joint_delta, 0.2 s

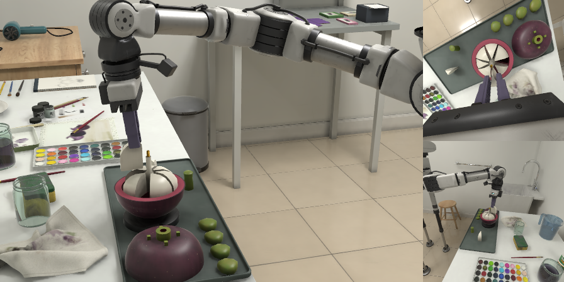R joints 36 101 -83 74 103 -104 -140, 817 22 174, -10 0 -99, -1 100 0, 14. Torso joints 525. Camera 694 1032 568, -2 -93 -37, -100 2 -1

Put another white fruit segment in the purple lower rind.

R503486495510490510504496
